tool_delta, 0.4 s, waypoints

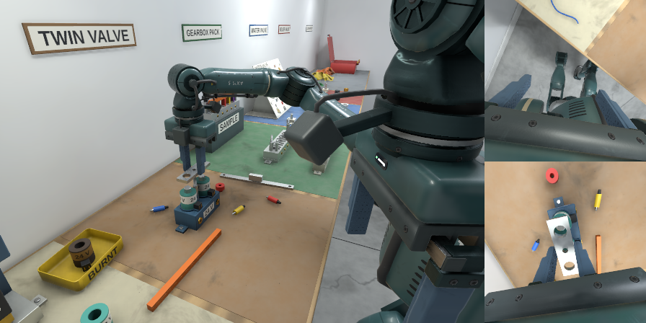R -118 312 588, 0 100 1, 91 0 -41, 30. L 125 195 177, 0 100 0, 3 0 100, 110. Base. Camera 453, 0 45 89, 100 0 0

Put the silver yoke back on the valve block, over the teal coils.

R501499510500500500492 L500500500 B500500500
